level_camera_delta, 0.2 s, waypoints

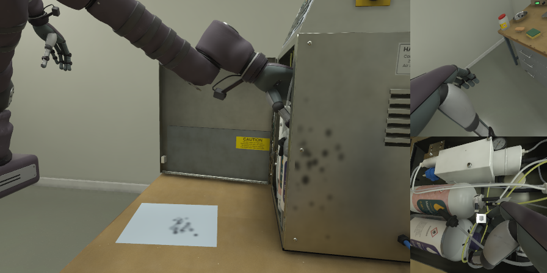R 206 82 575, 43 71 -55, 80 -2 59, 20, tips 15 16 139, 16 67 140, 7 35 80, -9 32 70, -22 32 63. L -538 -61 1090, 0 100 0, -15 0 -99, 114, tips 15 24 137, 21 -109 141, 4 -109 141, -13 -110 136, -28 -111 118. Camera 309, 0 17 99, 100 -2 0

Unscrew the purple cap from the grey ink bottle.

R496501501498502502501t500500500i499502501m500500500r500500500l500500500 L501500500
